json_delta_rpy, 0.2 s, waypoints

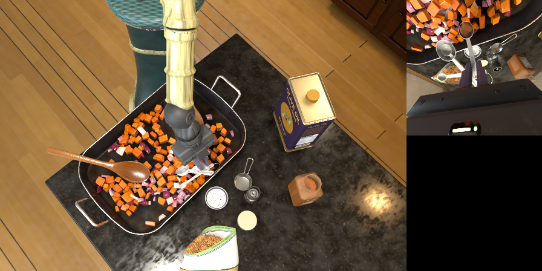R 631 227 172, 30 28 -91, -66 75 1, 11. Camera 940 237 1239, -35 -1 -94, -5 100 1

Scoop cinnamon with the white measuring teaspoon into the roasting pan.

{"arm": {"position": {"x": -4.3, "y": -22.7, "z": 0.2}, "rotation": {"roll": 3.2, "pitch": -3.8, "yaw": -0.6}, "grip": 0.00}}
